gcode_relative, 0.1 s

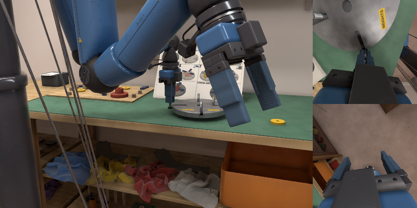R 196 -576 224, 14 -43 -89, -95 -31 0, 94. L 466 96 58, 0 0 -100, -88 -47 0, 8. Base. Camera -117 -852 337, 46 85 -26, 88 -48 -1

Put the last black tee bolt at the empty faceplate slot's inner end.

T2 G91 G1 X1.1 Y-0.3 Z-0.4 A0.0 B0.0 C0.0 S0.5
